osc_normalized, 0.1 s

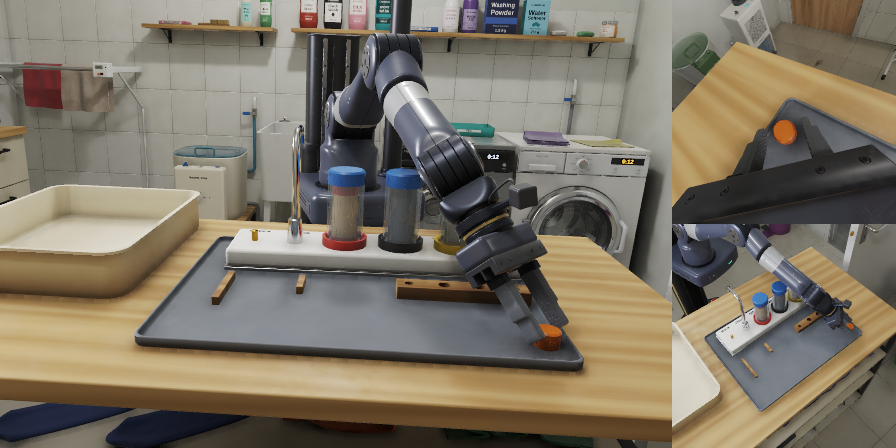R 848 46 30, 59 34 -73, 50 -87 0, 48. Camera 1370 -334 318, -93 22 -28, 22 98 3

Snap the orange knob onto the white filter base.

[0.000, 0.000, 0.000, 0.000, 0.000, 0.000, 0.84]
